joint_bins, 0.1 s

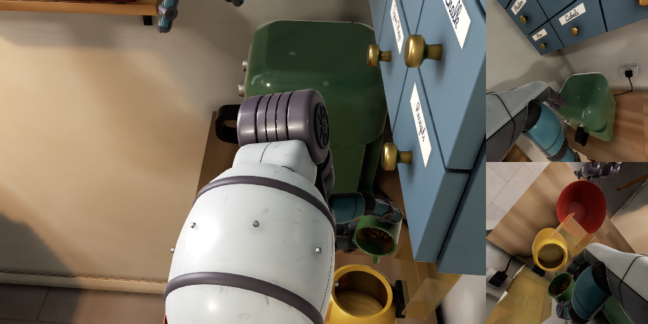R joints 135 80 -101 117 -100 79 77, 664 -497 292, 77 -42 -48, -27 46 -85, 49, tips 21 24 153, 29 95 154, 5 91 154. L joints 139 23 -88 100 -99 90 -103, 689 -82 451, 0 0 -100, -100 0 0, 119, tips 21 13 152, 30 -130 154, 6 -130 154. Torso joints 488. Camera 217 -758 879, 46 56 -69, 77 -64 -1

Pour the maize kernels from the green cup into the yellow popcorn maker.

128 130 129 128 130 125 127 73 128 128 128 128 128 128 128 128 128 128 128 128 128 128 128 128 255 128 128 128 128 128 128 128 128 128 128
